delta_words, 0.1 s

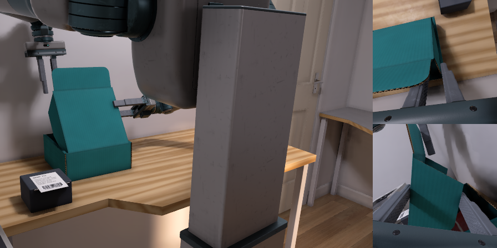R -271 345 1354, -80 -1 -60, -48 61 63, 95. L -463 258 1250, 15 98 -14, -82 5 -56, 26. Base. Camera 547, 2 27 96, 100 -6 0

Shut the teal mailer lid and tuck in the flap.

R down 1 away 1 tipright 1 close 3 L right 1 up 52 tipaway 2 tipleft 2 B500500500
